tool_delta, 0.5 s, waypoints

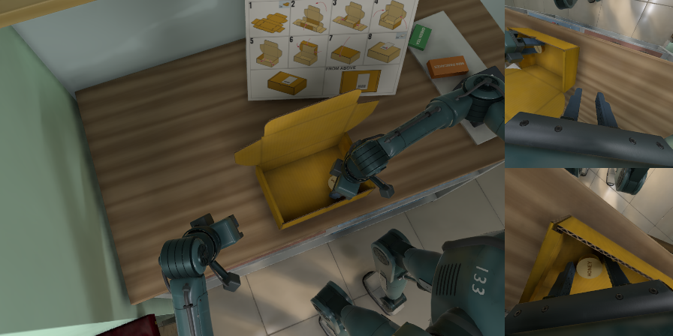R 224 954 293, -10 99 4, -40 -1 -92, 54. L -52 809 152, 26 88 40, -86 40 -32, 26. Base. Camera 1793, 0 94 33, 100 0 0

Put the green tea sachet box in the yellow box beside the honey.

R504481390501489500523 L499500501500499500500 B500500500
